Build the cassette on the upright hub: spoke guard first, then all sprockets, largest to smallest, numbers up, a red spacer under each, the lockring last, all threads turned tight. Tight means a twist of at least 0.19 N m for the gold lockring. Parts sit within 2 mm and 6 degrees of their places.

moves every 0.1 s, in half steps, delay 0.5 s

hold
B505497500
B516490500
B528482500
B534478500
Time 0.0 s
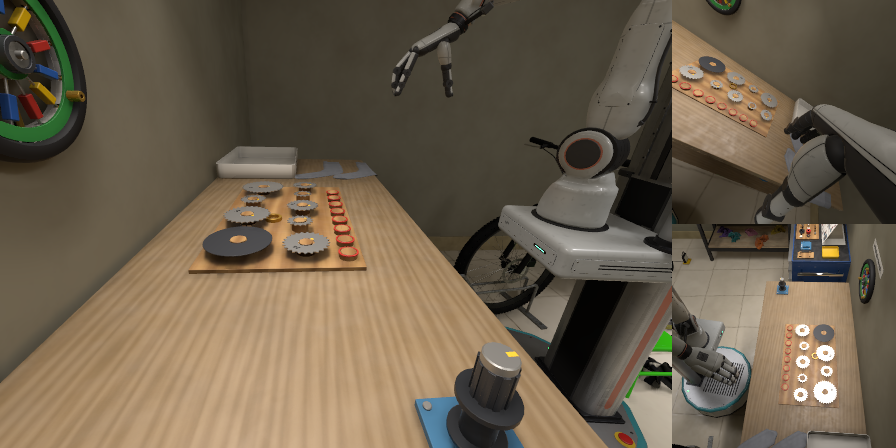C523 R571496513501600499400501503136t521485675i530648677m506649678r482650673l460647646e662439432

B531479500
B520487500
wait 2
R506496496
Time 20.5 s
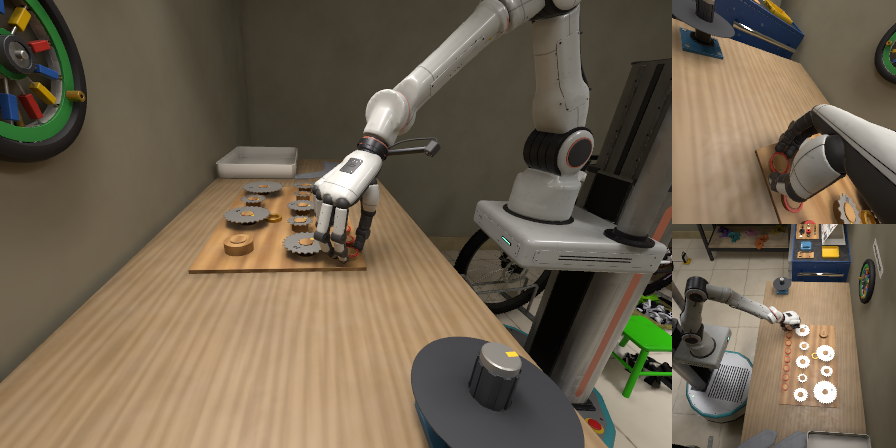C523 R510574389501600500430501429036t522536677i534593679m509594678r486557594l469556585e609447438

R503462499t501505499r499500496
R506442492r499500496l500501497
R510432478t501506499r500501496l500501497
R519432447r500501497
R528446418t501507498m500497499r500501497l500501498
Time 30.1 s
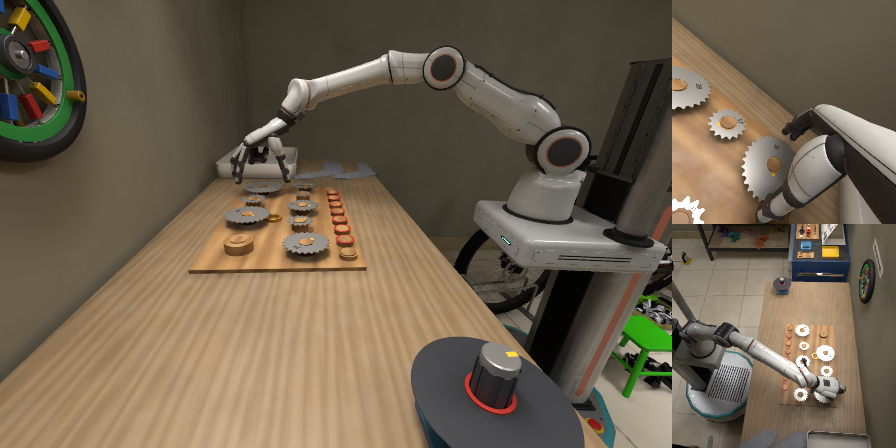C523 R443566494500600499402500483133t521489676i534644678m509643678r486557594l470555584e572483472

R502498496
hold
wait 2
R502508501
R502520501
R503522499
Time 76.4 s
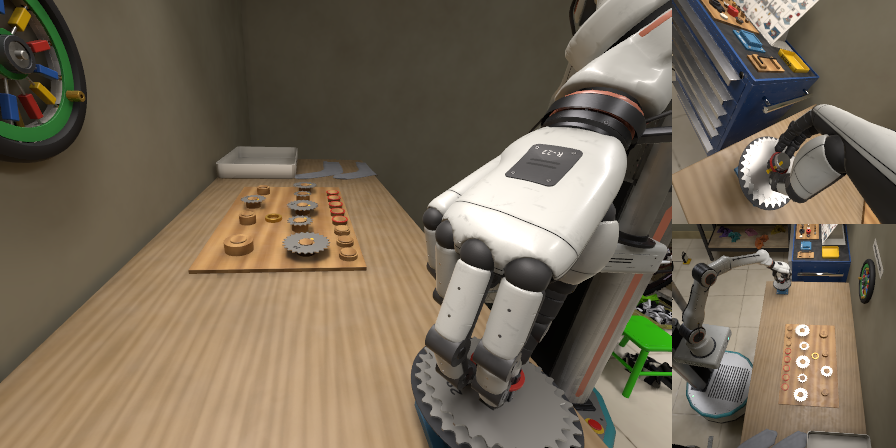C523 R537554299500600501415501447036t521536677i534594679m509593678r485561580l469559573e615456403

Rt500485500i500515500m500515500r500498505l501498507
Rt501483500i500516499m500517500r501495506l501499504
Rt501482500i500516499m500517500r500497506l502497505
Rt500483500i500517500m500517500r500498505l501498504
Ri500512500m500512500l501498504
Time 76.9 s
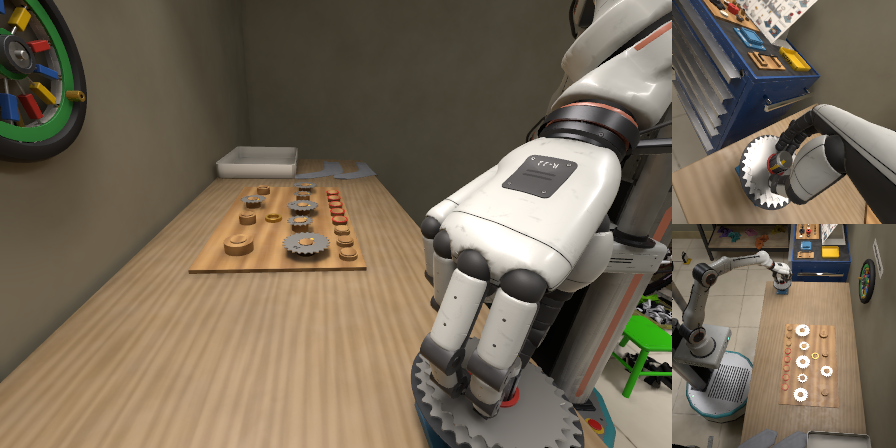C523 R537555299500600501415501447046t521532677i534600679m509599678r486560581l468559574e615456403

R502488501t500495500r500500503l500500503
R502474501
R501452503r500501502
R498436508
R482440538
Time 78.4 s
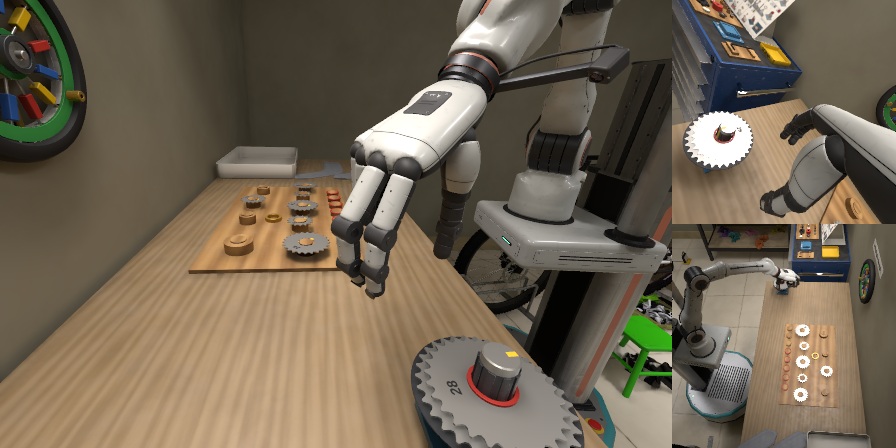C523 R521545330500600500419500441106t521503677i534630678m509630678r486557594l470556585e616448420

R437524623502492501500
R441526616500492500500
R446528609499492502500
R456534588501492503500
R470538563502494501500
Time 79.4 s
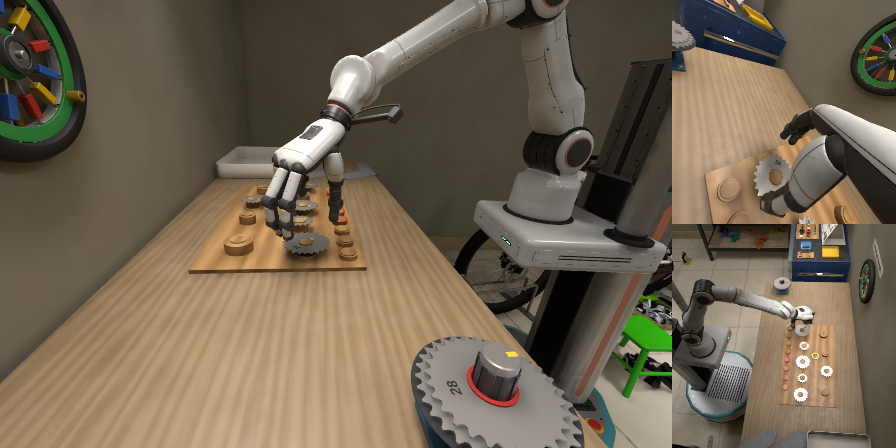C523 R490560389500600498429499429106t521503677i534630678m509630678r486557594l470556585e601450437

hold
hold
R502506501
R502518501
R502522501
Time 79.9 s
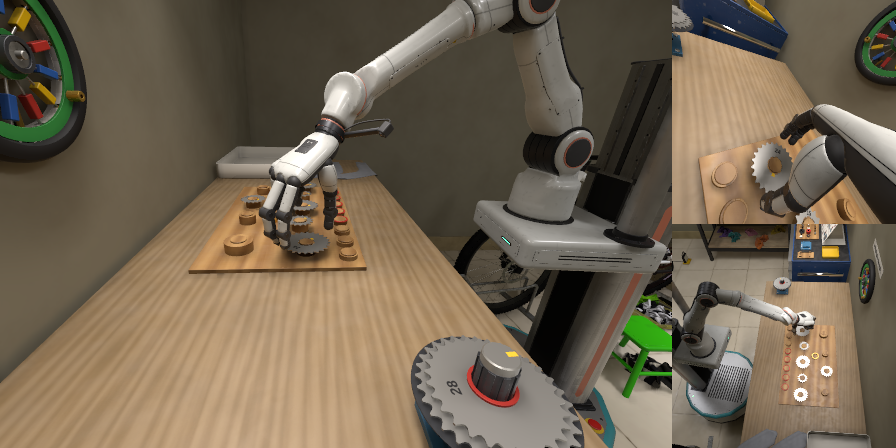C523 R488566393500600499429499429106t521503677i534630678m509630678r486557594l470556585e597453438

R501516503
R503512504
R504508502
R502502501
hold
Rt500503500i500496500m500496500
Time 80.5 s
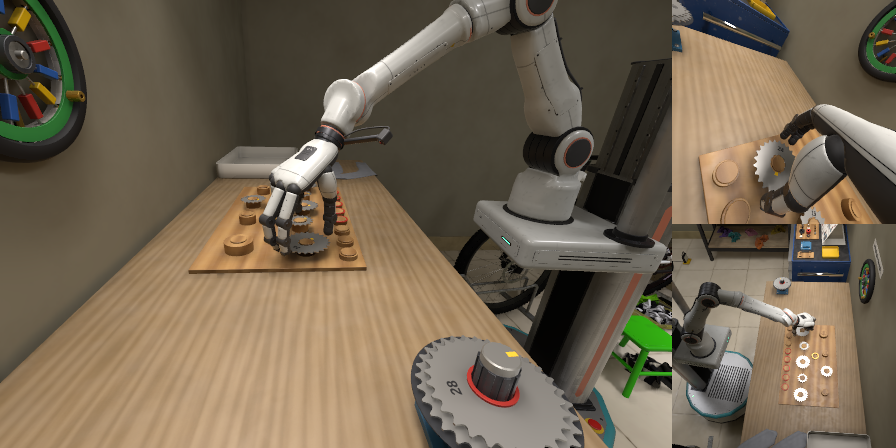C523 R488570393500600499429499429106t521503677i534630678m509630678r486557594l470556585e595454438

Rt500504500i500495500m500495500
Rt500504500i500495500m500495500
Rt500504500i500495500m500495500
Rt500504500i500495500m500495500
Rt500504500i500499500m500495500
Rt500501500i499498500m500499500
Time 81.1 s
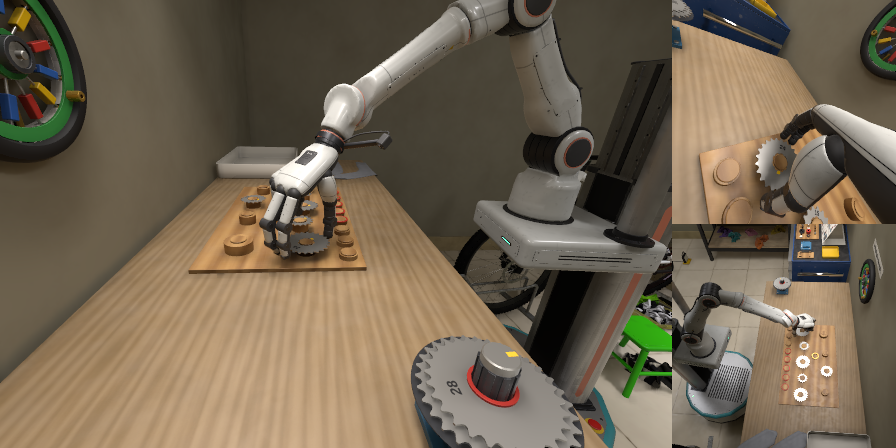C523 R488572393500600499429499429104t521503677i534629678m509629678r486557594l470556585e595454438

Rt500505500i499497500m500498499r500501497l500500498
Rt500507500i499495500m500497499r500500496l501500496
Rr500500496
Rt500508500i500495500m500496500r500500496l501501496
Rr500500496l501501496
Rr500500496
R502494501r500501496l500501497
R502482501r500501496l500501497
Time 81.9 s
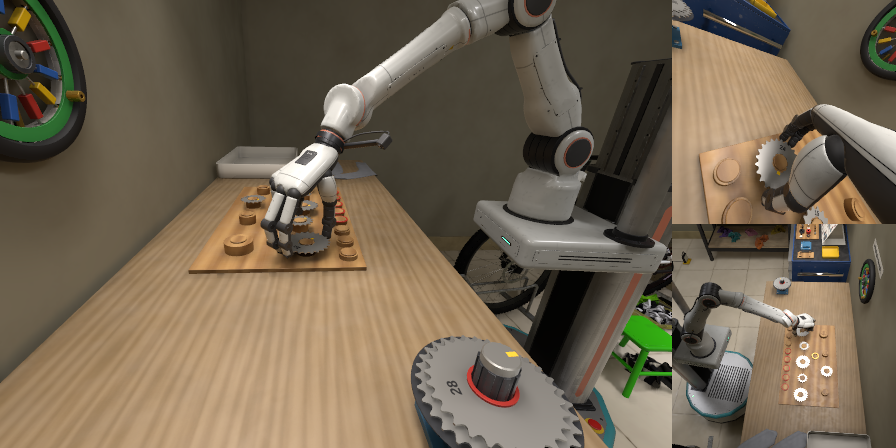C523 R488572393500600499429499429093t522508677i534623678m509622678r486557591l470556583e595454438

R503466499
R509446491499506502500r499501497l500501497
R516436475500514500500
R532438447500520500500
R543450423500522500500r500502498l500501499
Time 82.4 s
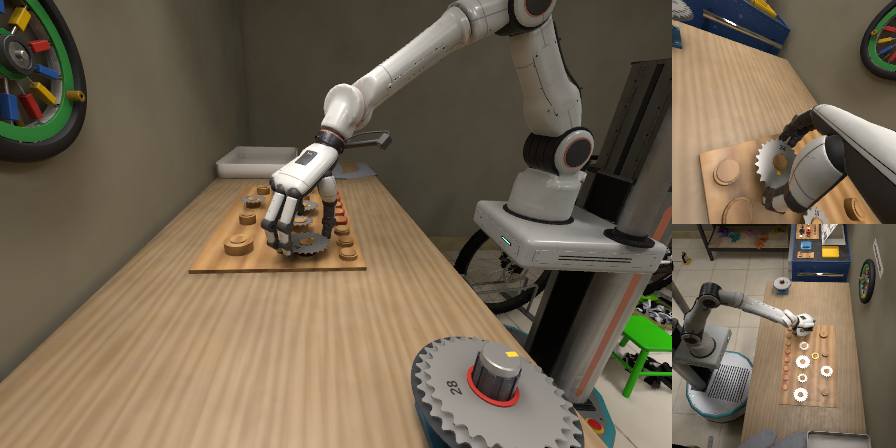C523 R488571393500600499429499429093t522509677i534623678m509622678r486557585l470557577e595454438

R548464417502522501500
R544476421500518500500
R544480421500518500500r499502499
R542482425500518500500
R542480425498518499500
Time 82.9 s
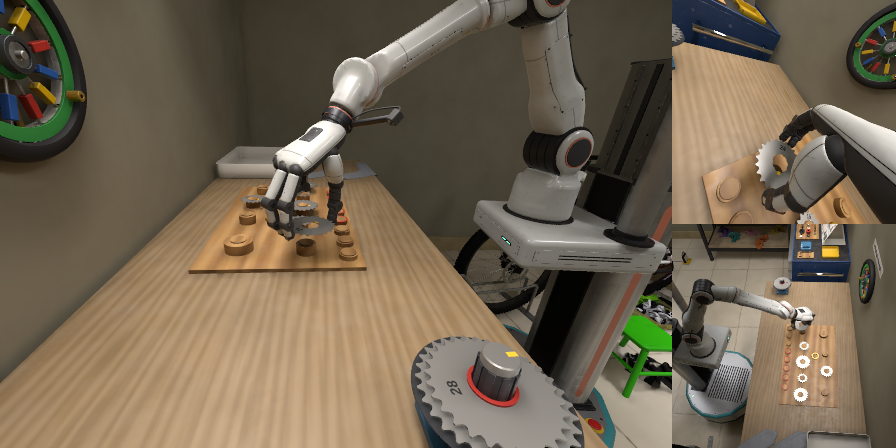C523 R491559387500600499423499436093t521508677i534623678m509622678r486558581l469559573e603449437

R545482424498520499500
R547480418500522500500
R551480411500524500500
R557478399500526500500
R560476391500528500500
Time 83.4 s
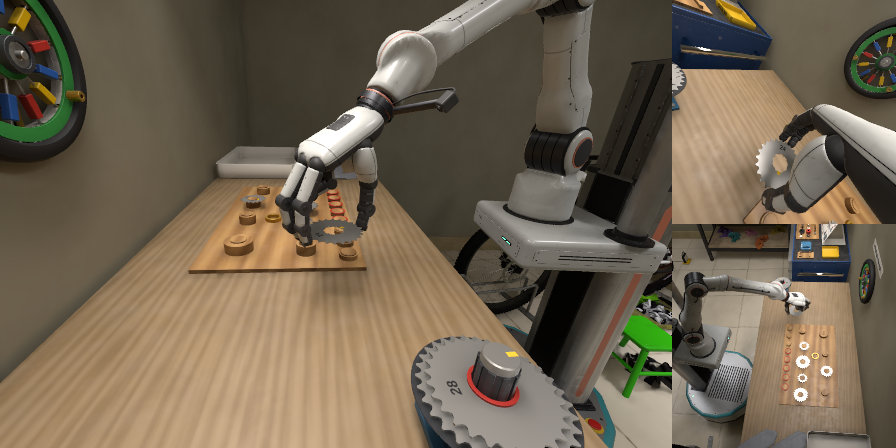C523 R503552365499600500413499451093t521508677i534623678m509622678r486561579l469560572e613446431

R563476386500528500500
R565482387500528500500
R563488390500526500500
R558494397500524500500
R551502411498524499500
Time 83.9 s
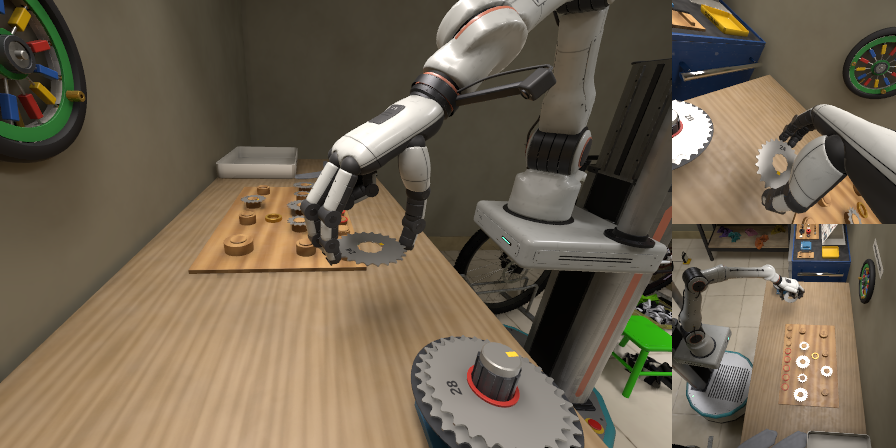C523 R515547341499600500404499472093t521508677i534623678m509622678r485561579l469560572e617447422

R540508430498520499500
R526514455500512500500
R515518478501504498500
R505514494
R502504501
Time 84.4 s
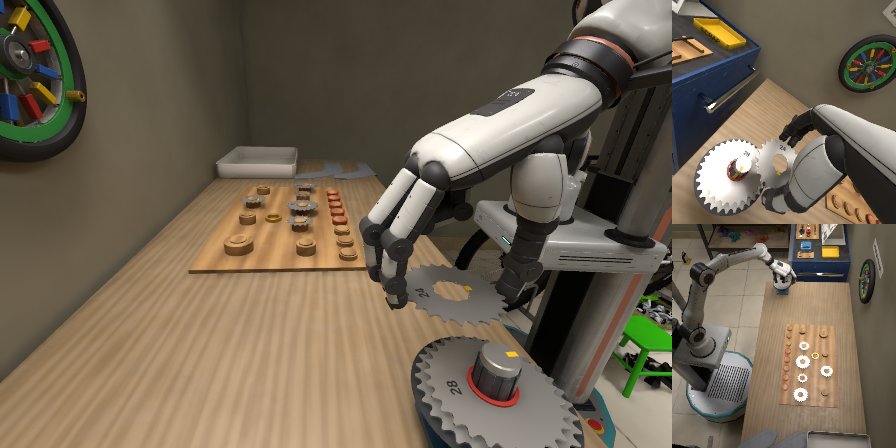C523 R531543310498600501400498498093t521508677i534623678m509622678r485561579l469560572e617456402

R501498503
hold
hold
R499500502
R498502504499502502500
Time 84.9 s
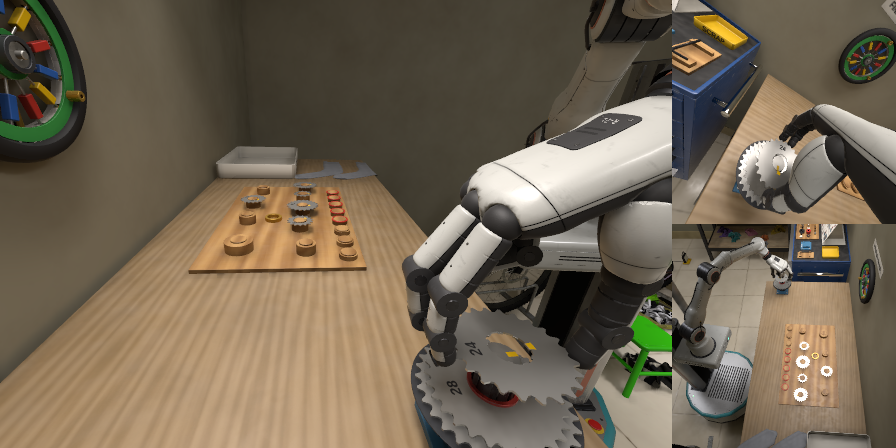C523 R537547298499600501400499509093t521508677i534623678m509622678r485561579l469560572e617464392

R497506505
R500506504
R500506504
R500504504
hold
R501498503
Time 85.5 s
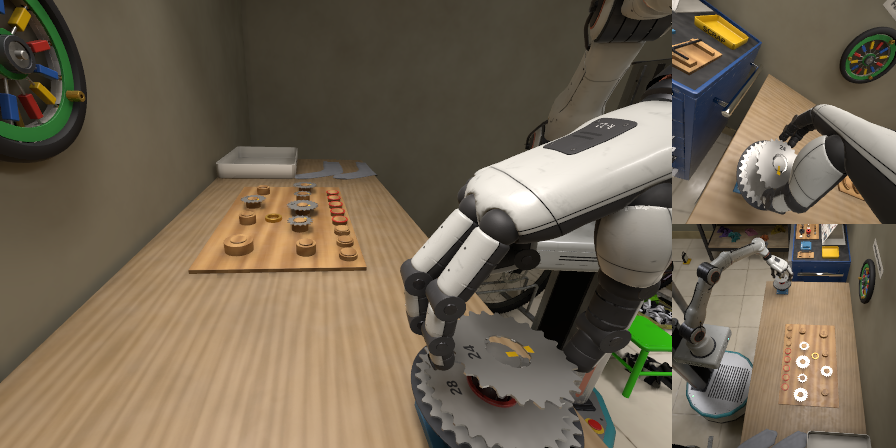C523 R537548298498600501400498509093t521508677i534623678m509622678r485561579l469560572e616464392

hold
hold
R502500501
R502506501
R502512501
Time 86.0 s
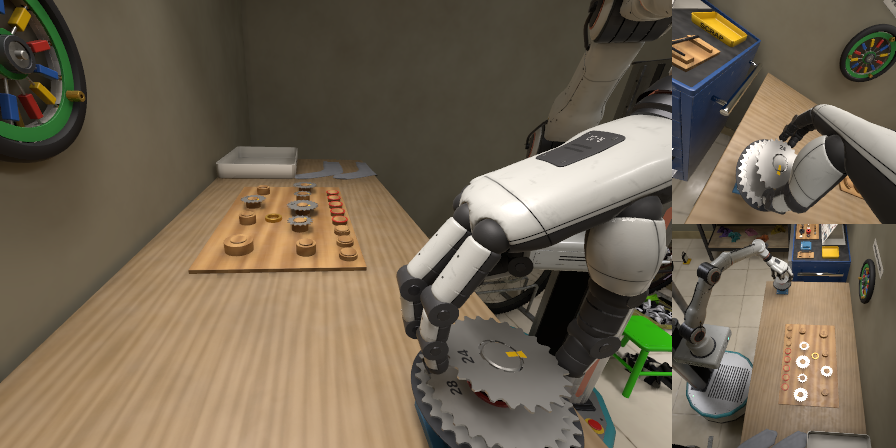C523 R537550299498600501400498509093t521508677i534623678m509622678r485561579l469560572e616464392

R502508501
R501502503
R501498503
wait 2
R501502503
R501508503t501506500i499496500m500497500
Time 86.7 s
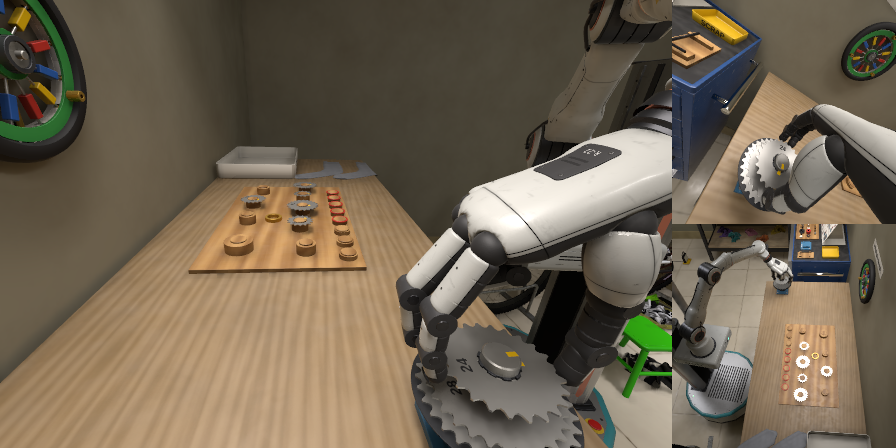C523 R537552299498600501400498509093t521508677i534623678m509622678r485561579l469560572e616464391

R501510503t500502500i500499500m500499500
R501508503t500499500i500501500m500501500
R501504503t500499500i500502500m500502500
R501502503t500498500i500502500m500502500
Rt500498500i500503500m500503500
Rt500496500i500505500m500506500r500498506l501497504
Rt500498500m500505500r500498505l500498504
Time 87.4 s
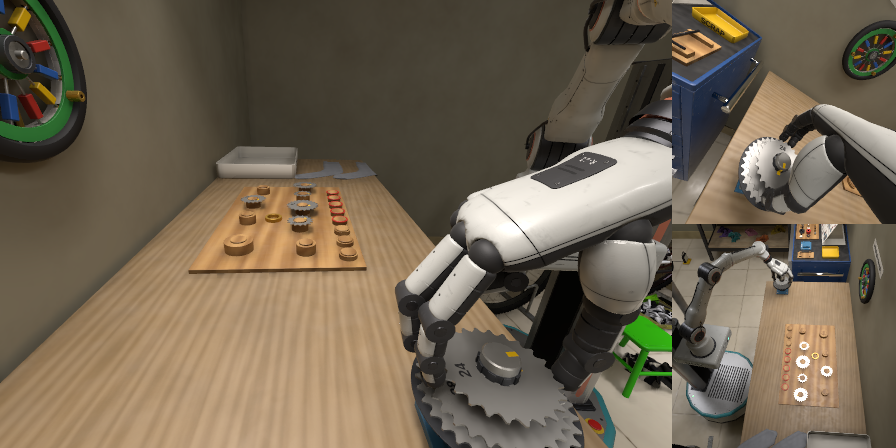C523 R537554299498600501400498509093t522508677i534623678m509622678r485561579l469560572e616465391

Rr500497510l501497508
R502496501t500504500i499496500m500497500r500498510l501498509
R502484501t500509500i499490500m500490500
R501468503t500513500i500487500m500488500
R499446506t500512500i500487500m500488500
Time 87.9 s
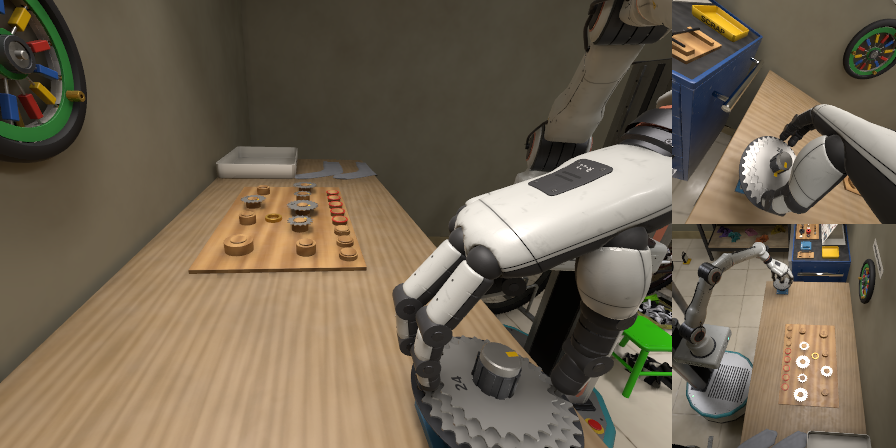C523 R537555299498600501400498509100t521505677i534627678m509626678r485560581l469559573e616465391

R499434517t500511500i500488500m500488500
R489448557500496500500t500510500i500488500m500488500
R477474600501492498500t500509500i500495500m500495500
R470496628499488497500t500507500i500495500m500495500
R469506636498486499500t500500499i500499500
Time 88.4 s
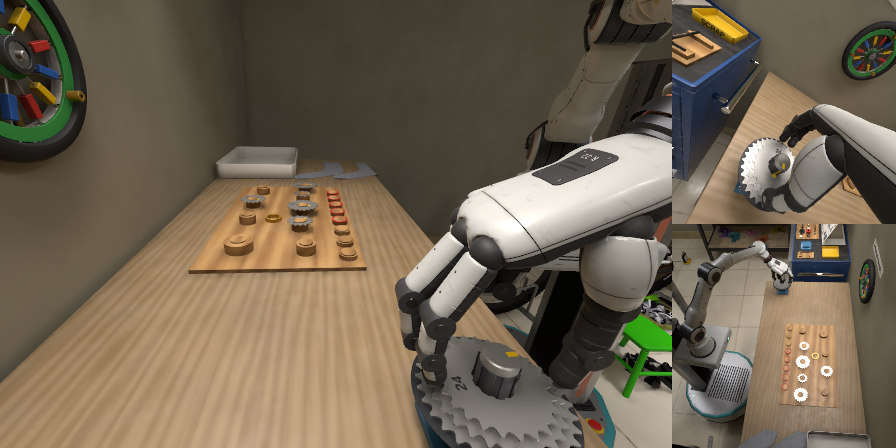C523 R537552299498600501400498509086t522512677i533620678m509620678r486557593l469555584e616464391

R471514637500486500500t500503499i500495500m500494499r500501496l501501497
R470516634502486501500t500502500i500499500m500498500r500500501l501500500
R470516634502484501500i500499500m500499500r500500501
R469516636500484500500t500499501i500501500m500501500
R470516634500484500500t499500500
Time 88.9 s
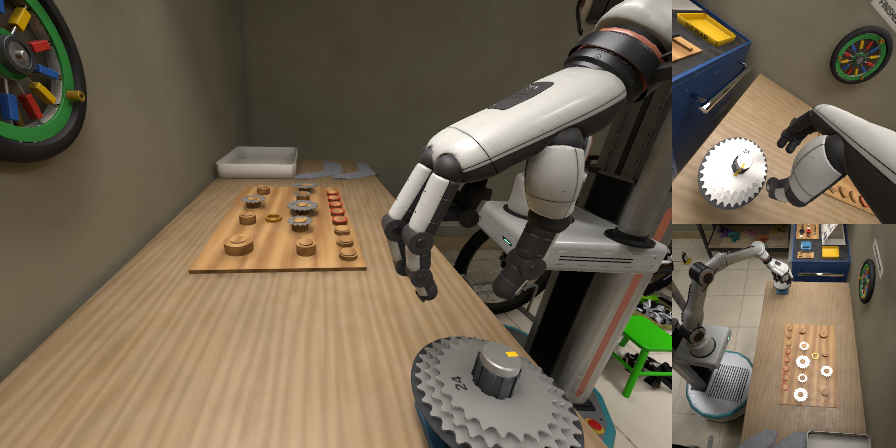C523 R532542317499600500400499504057t522527677i534605678m509607678r486557594l470555585e619452407

R470518634503484499500
R471516630503486499500t500501500
R471514626502486501500
R475512614502486501500
R477512600502488501500
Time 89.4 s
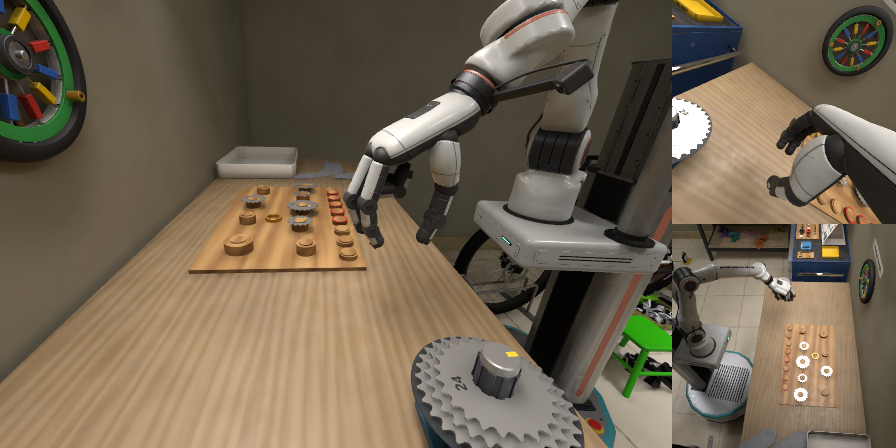C523 R524547354499600499401499488052t522529676i534602678m509602678r486557594l470555584e626442430

R479510592500490500500
R481512591500490500500
R480512593502490501500
R481512591503490499500
R480514593503488499500
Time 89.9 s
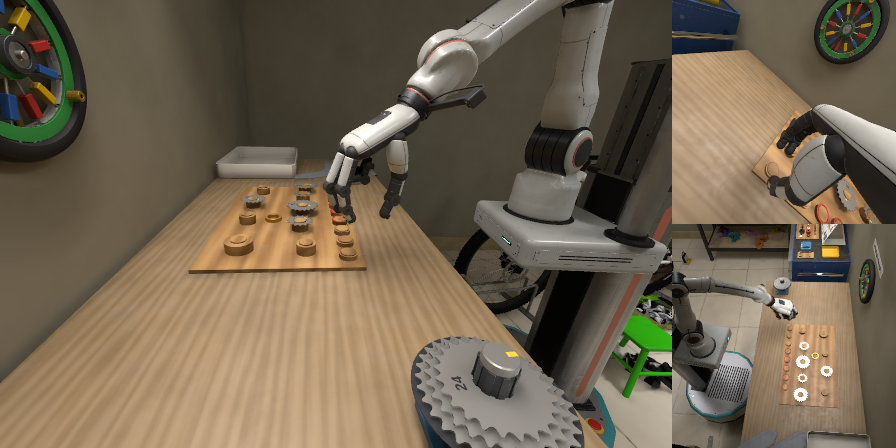C523 R517552388500600499404500473052t521530677i534603678m509603678r486557594l470555584e630440441

R477518600502488501500
R479526592502488501500
R485534575502490501500
R490536549502494501500
R497532525
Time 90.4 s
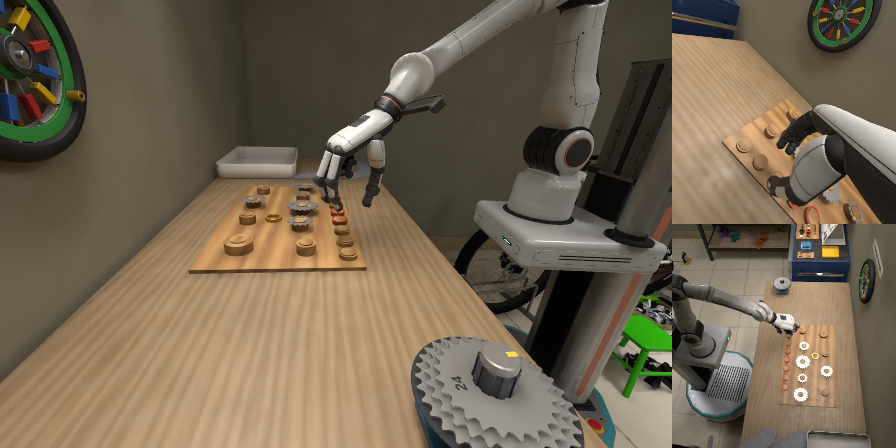C523 R511555412501600499407500464052t521530677i534603678m509603678r486557594l470555584e629440445

R500522509
hold
hold
hold
hold
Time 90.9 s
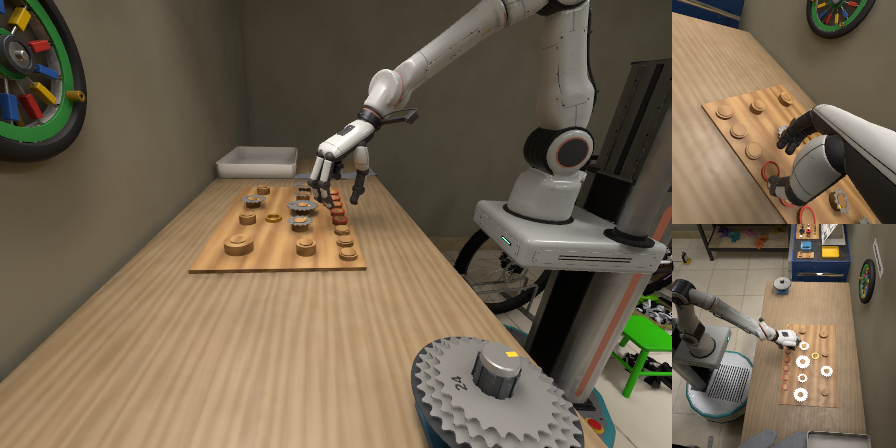C523 R507563433501600499410500455052t521530677i534603678m509603678r486557594l470555584e620442449

hold
R503498499
hold
hold
hold
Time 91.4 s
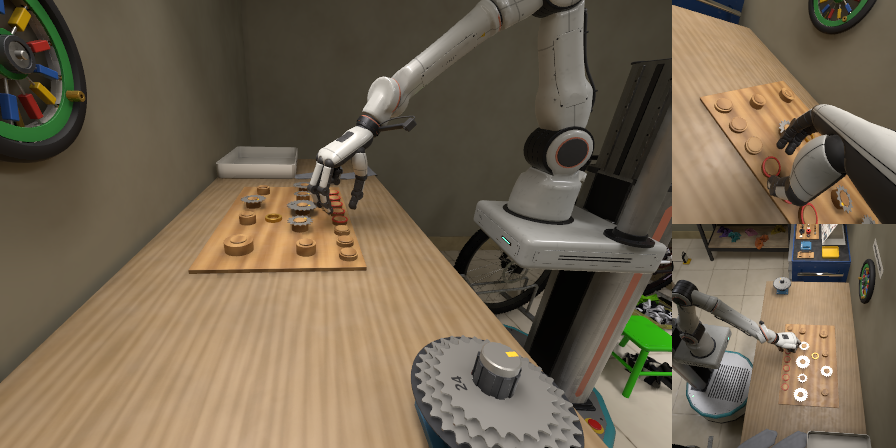C523 R506566434500600500410500455052t521530677i534603678m509603678r486557594l470555584e618443449

R500516500
R500532500
R502536501
R502526501500500500500
R502514501
R502508501
hold
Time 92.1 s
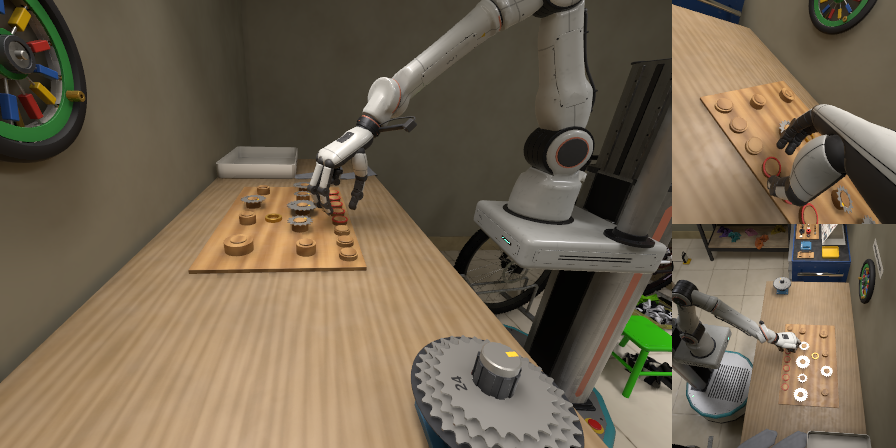C523 R506567433500600500410500455052t521530677i534603678m509603678r486557594l470555584e617443449

hold
hold
Rt500505500i500496500m500496500
hold
Ri500496500m500496500
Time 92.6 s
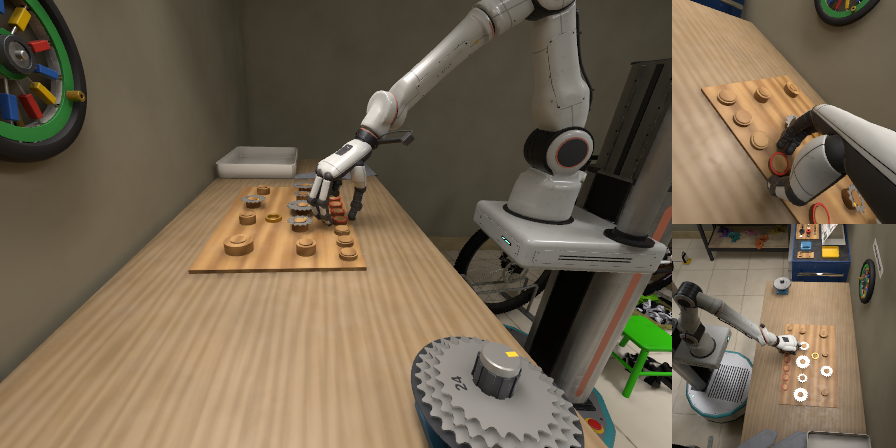C523 R506574433501600500411501455052t521530677i534603678m509603678r486557594l470555584e613444449

Rt500504500i500496500m500496500
Ri500496500m500496500
Rt500504500i500496500m500496500
Rt500499500i500496500m500496500
Ri500501500m500496500
Rt500503500i500499500m499500500
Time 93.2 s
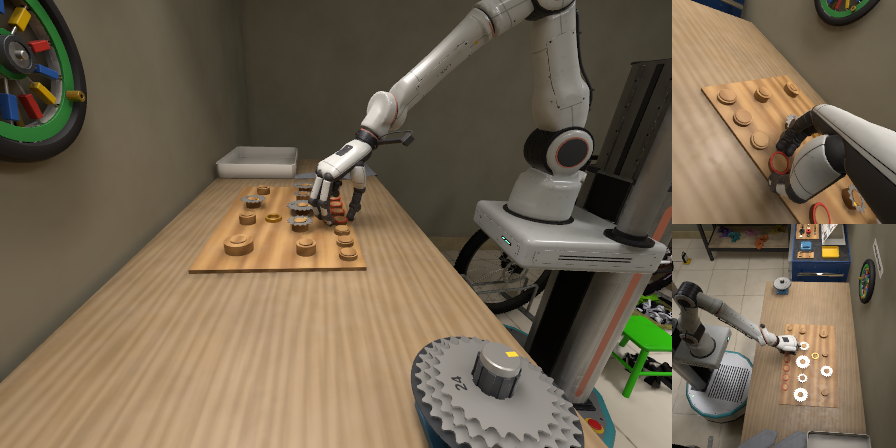C523 R506574433501600500411500455042t522535677i534598678m509599678r486557594l470555584e613444449

Rt500509498i500498499m500500499r500500498l500501498
Rt500507499r500500496l501500496
Rt500505499m500499499r500500496l501500496
R503492499i499497500m500498500r500500496l501501496
R503480499t501505499r500500496l500501497
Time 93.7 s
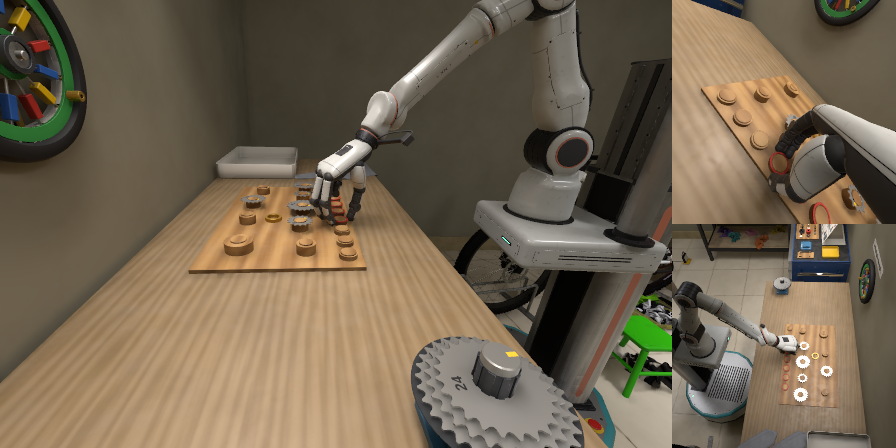C523 R506574433501600500411500455038t521535677i534595678m509593678r486557594l470555584e613444449

R502460496r500501496l500501497
R503440493i500496499m500498499r500501496l500501497
R509434471t501506499
R518440438m500497499r500501497l500501498
R522454411t501507499i499496499l500501498
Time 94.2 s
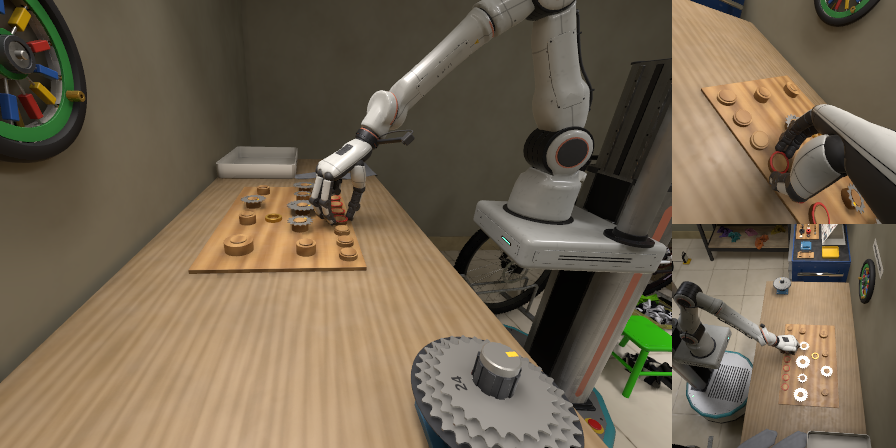C523 R506573433501600500411501455036t521537676i534595678m509594677r486557588l470556579e614444449

R526468399r500501497l500501498
R526480397r499501497l500501498
R527484396r499502498
R526486395
R526484393
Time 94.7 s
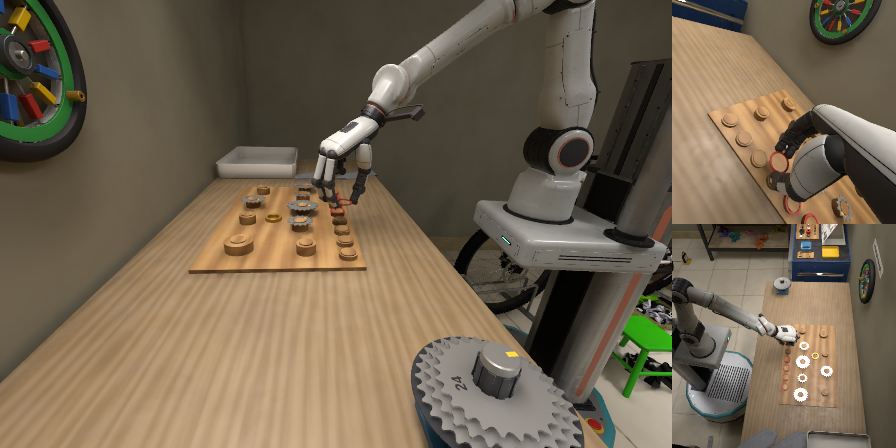C523 R509558424500600500410500456035t521538676i534594678m509593677r486558583l469558575e623441447

R527484396
R527484396
R526484397r500501499l501500499
R527486396
R526486397
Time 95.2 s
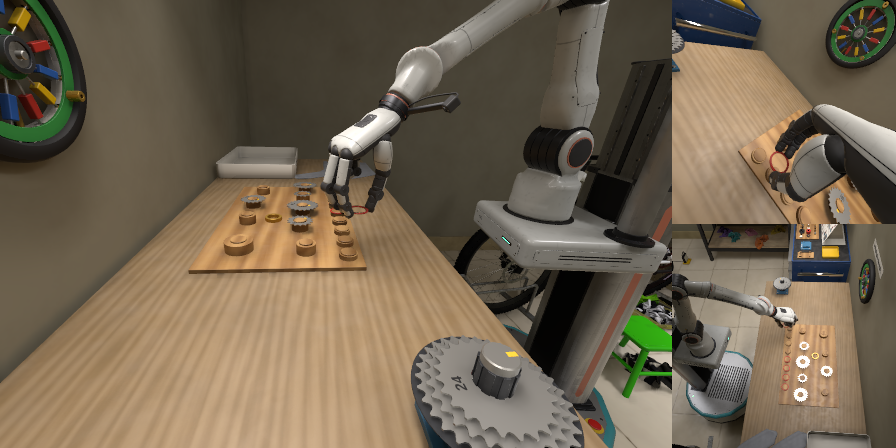C523 R515554395500600501411501455035t521538677i533594678m509593677r485560580l469559573e629440443

R526484397
R527484396
R527484396
R526484397
R527484400
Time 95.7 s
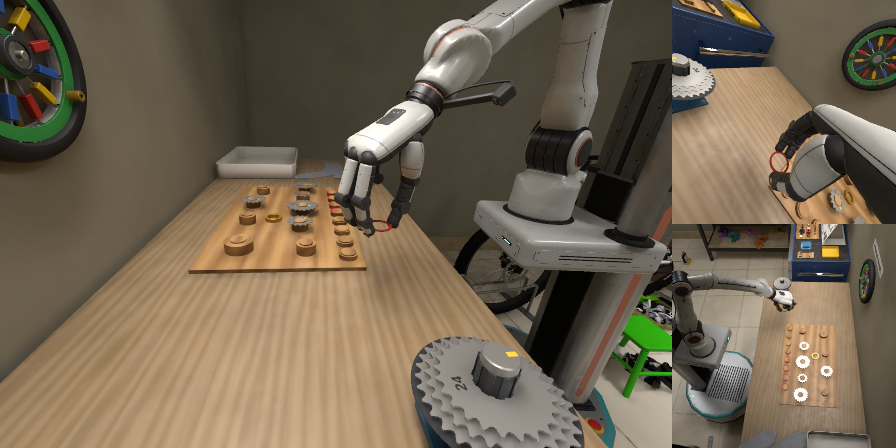C523 R522550366500600501410501455035t521538677i533594678m509593677r486561580l469559572e627441437

R528486398
R527486396
R526490399
R526492397
R524498407
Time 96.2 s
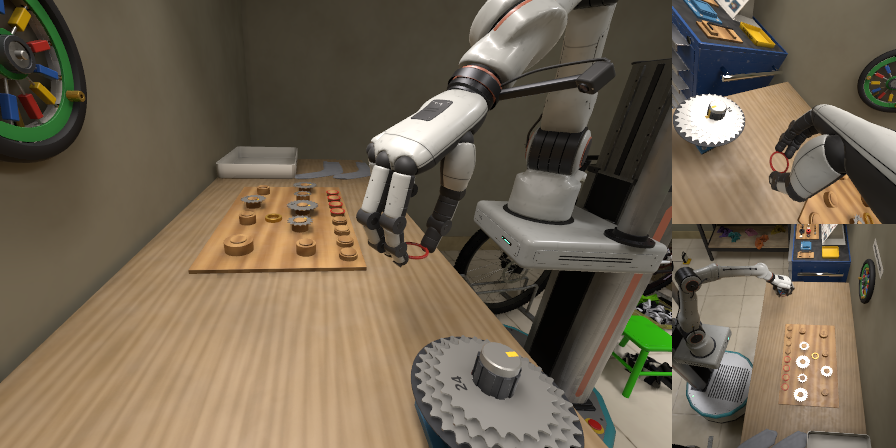C523 R528546338500600501410501456035t521538677i533594678m509593677r486561580l469559572e623444427

R520504425
R513512449
R508518475
R503516493
hold
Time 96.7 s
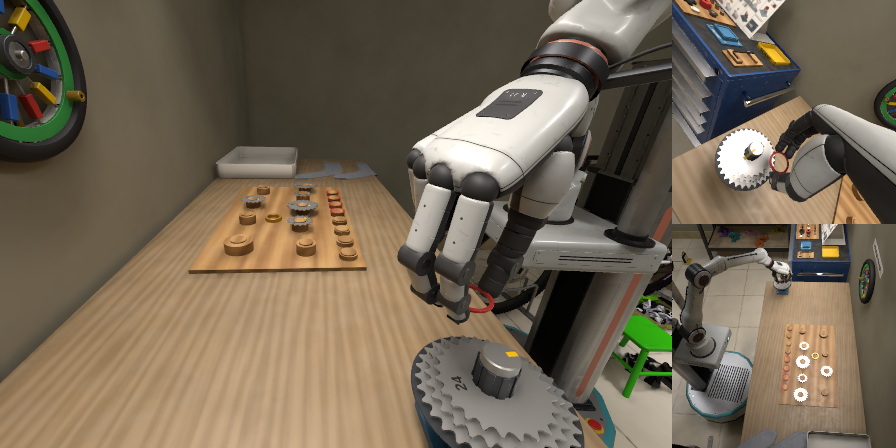C523 R535544309500600502410501456035t521538677i533594678m509593677r486561580l469559572e619450412

hold
hold
hold
hold
hold
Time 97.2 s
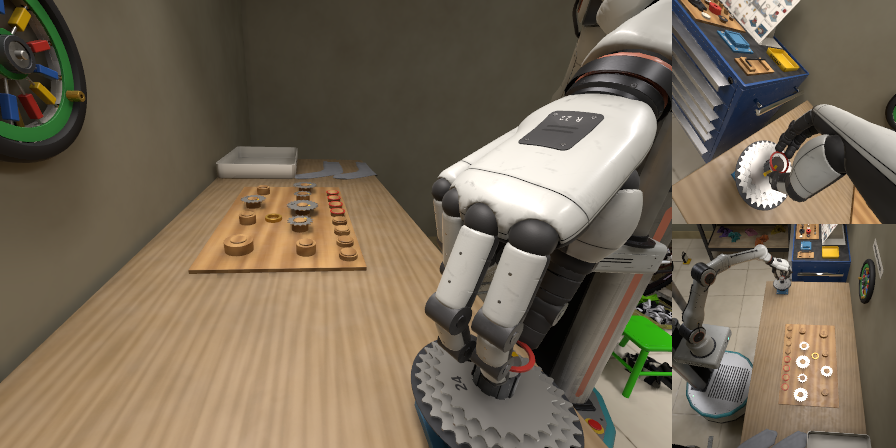C523 R537547299500600501410501456035t521538677i533594678m509593677r486561580l469559572e617456403

R500498504
hold
R501498503
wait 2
R503502504
R503508504
R503512504
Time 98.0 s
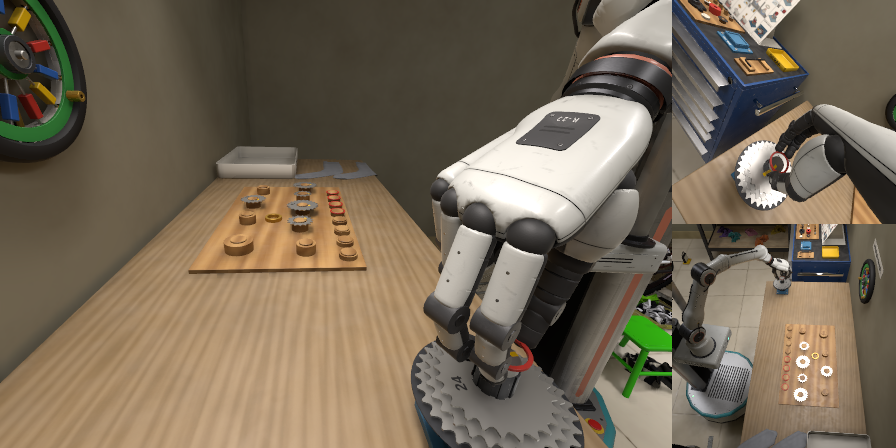C523 R537547299500600501410500455035t521538677i533594678m509593677r486561580l469559572e617455403

R501512503t502507499
R501506503
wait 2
R499504502
R499512502t500506499i500496499m500499500
R501516503t500502500i500499500
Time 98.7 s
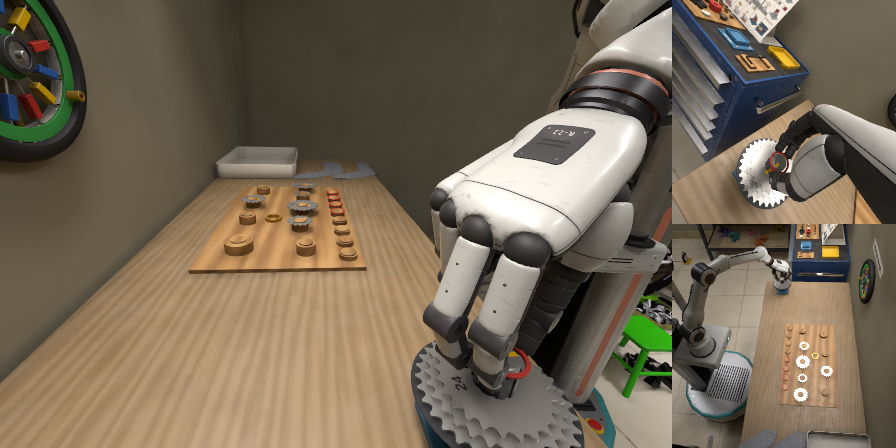C523 R537550299500600501410501455035t522538677i533594678m509593677r486561580l469559572e616456403

R501512503t500499500i500501500m500501500
R501506503t500499500i500502500m500501500
R501502503t500498500i500502500m500502500
Rt500498500i500503500m500503500
Rt500495500i500505500m500506500r500499502l500499502
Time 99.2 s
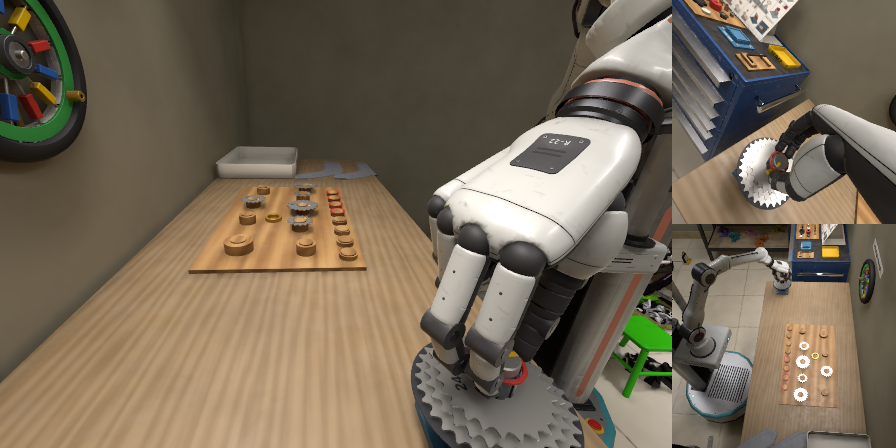C523 R537552299500600501410501455035t522537677i534595678m509593677r486561580l469559572e616456403

R502498501t500490500i500510500m500511500r500500505
Rt500486500i500514500m500515500r500498505l501497507
Rt500484500i500516500m500517501r500496506l501498504
Rt500483499i500517499m500518500r500497506l502497505
Ri500512500r500498505l501498504
